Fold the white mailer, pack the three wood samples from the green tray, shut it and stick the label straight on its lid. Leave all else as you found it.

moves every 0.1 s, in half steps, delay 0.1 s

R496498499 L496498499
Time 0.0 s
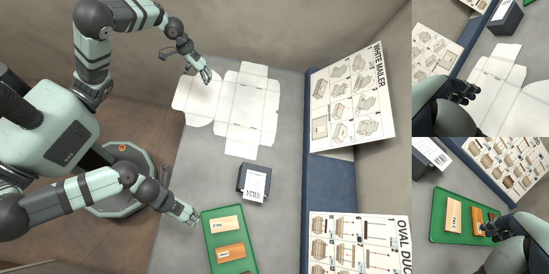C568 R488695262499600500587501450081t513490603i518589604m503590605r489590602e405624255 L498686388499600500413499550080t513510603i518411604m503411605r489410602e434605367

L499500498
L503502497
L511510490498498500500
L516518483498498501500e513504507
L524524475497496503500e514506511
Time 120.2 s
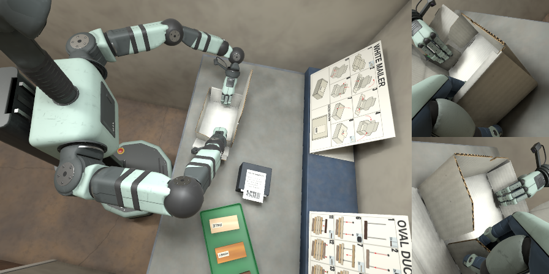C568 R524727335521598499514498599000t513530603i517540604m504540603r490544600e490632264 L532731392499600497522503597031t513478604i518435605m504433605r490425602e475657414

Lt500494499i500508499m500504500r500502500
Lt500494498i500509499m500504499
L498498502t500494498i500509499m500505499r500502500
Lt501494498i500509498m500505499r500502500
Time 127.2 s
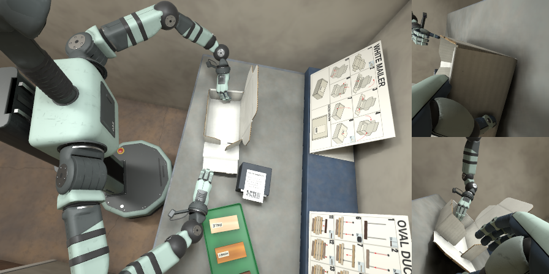C568 R505713291517579559522438576052t512507605i517571605m504571605r489572602e442655210 L533730393541590482531504595003t513467603i514450604m503452605r489453602e471647422

L493504503500506510500
L483500504499512504500
L479500505500516500500t502472485i503518492r501503499
L479500505500514500500
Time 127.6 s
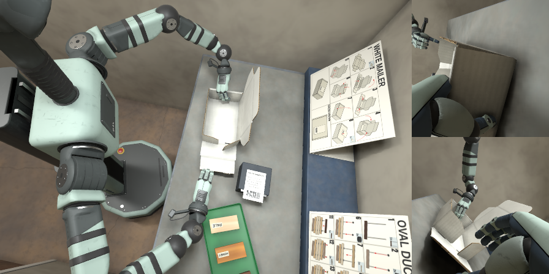C568 R505713291517579559522438576052t512507605i517571605m504571605r489572602e442655210 L531731393535591481537505593003t513467603i514450604m503452605r489453602e471649422

L485502504500510500500
hold
hold
R504496511490498499500t500501500i500499500m500498500r500498500
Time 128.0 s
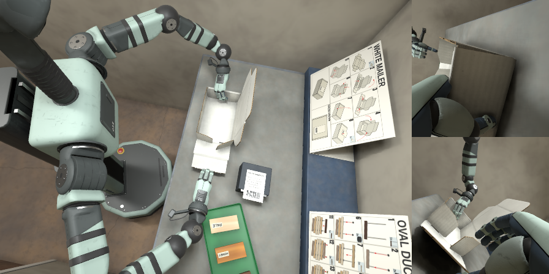C568 R505713291517579559522438576052t512507605i517571605m504571605r489572602e442655210 L530731394535592479542505591003t513467603i514450604m503452605r490453602e471650422

R513492522483496495500t500503500i500498500m500499500r500496500
R520490529477496494500t501514499i500492500m500496500
R520490529477496494500t500502500i500498500m500497500
R518490529477496494500t500501500i500497500m500496500r500497500
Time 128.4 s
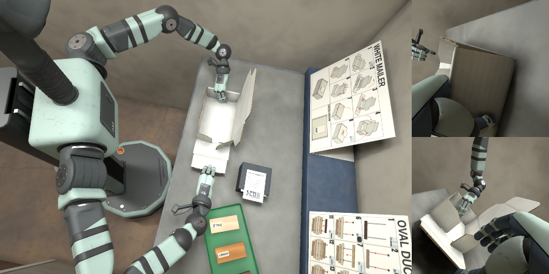C568 R509712295518586548518449584040t513515604i517566606m504568605r489568602e450648213 L530731394534592479542505591003t513467603i514450604m503452605r490453602e471650422

R518490529477496492500t500504500i500497500r500496500e542462527 Lt501472485i503519492r500502499
R518490527477494494500t500501500i500498500r500499500e542462529
R520490527477494494500t500503500i500496500m500496500r500497500
R520494529477496494500t500504499i500496499m500498499r500496500
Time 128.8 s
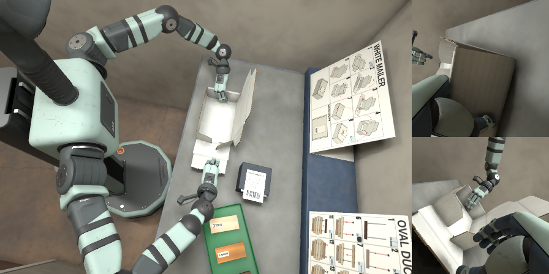C568 R513711300520592534513463592036t513515605i517564606m504565605r489565602e459639219 L530731394534592479542505591003t513467603i515450605m503452605r490453602e471649422

R520496531477496494500t501514497i500492498m500496499r500494500
R520496531477496494500t500501500i500498500m500498500r500498500
R521500534475496492500t499500501i500498501m500496501r500497500
R529518549473494492500t499498501i500498501m500496501r500496500
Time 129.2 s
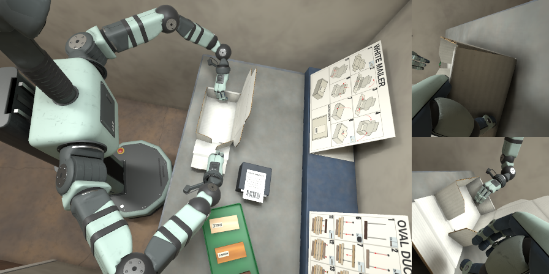C568 R518711306524596518509480598027t513521604i517559605m504561605r489561602e468631228 L530731394535592479541505591003t513467603i515450605m503452605r490453602e471649422

R535538564475494494500t500499500i500499500m500498500
R532560568482496497500t501509498i500495499m500498499r500498500
R523568562t500501500i500499500m500498500
R504546553502506498500t500503500i500498500m500498500
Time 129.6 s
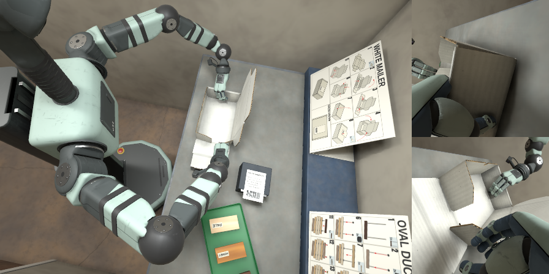C568 R525722319525597506505492600019t513525603i517555605m504558605r490557602e482631246 L530731394534591479542505591003t513467603i515450605m503452605r490453602e471649422

R489516547504512499500t500509498i500494499m500496499 Lt500473485i501518491m501510495r500501500
R480498550508522501500t500498500i500501500m499500500
R484498550508530501500t500495501 L496504499i499516493
R490498541510534501500m500502501e513516520 Li495512496r500502499
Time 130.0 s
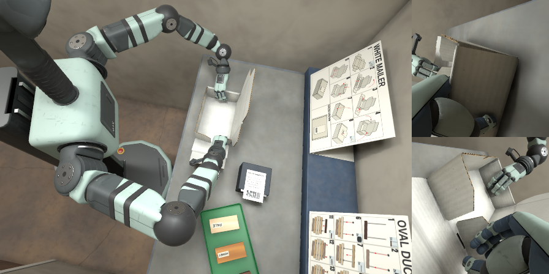C568 R523724329526596507520488597018t513525604i517555605m503556605r490556602e486633252 L530731394535591479541505591003t514467604i522451605m503453604r490453602e471649422

R495498532510534501500e511516518
R500500524510534502500e511514518 Li497515494
R500500524510532502500r500502500e513512524
R503500521508532501500e512510526 Li498516492
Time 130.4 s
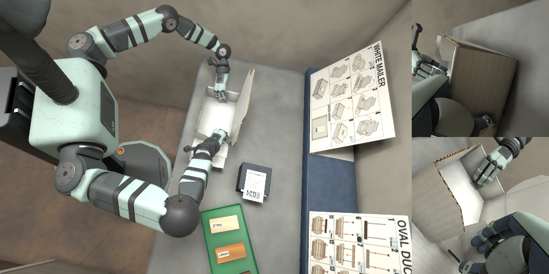C568 R523724335526596507543482589022t513522604i517557605m503557605r490555602e488636256 L530731394534592479541505591003t513467603i518450605m503452605r489453602e471650422

R505500521508530503500r500503501
R505498519508530503500
R505500519508530501500
R507500517508528501500
